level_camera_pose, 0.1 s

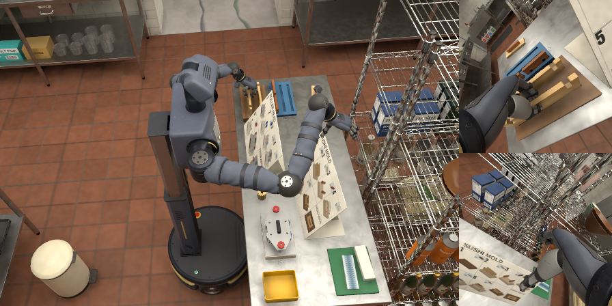R 374 1270 1050, 0 100 0, 100 0 4, 96, tips 15 -12 123, 21 106 124, 4 106 125, -13 107 122, -28 104 102. L 33 1674 1685, -11 99 3, -99 -11 -5, 7, tips 15 -38 125, 22 -60 124, 3 -59 123, -10 -40 66, -21 -39 60. Base. Camera 1758, -4 79 61, 100 5 0
R594817513500600500600500504096t500500500i500500500m500500500r500500500l500500500 L508918671489599503401489495007t500500500i500500500m500500500r500500500l500500500 B500500500

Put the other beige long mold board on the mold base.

R594818513 L508919671491600503400491495000t501480492i499508497m501509496r500500499l500501500
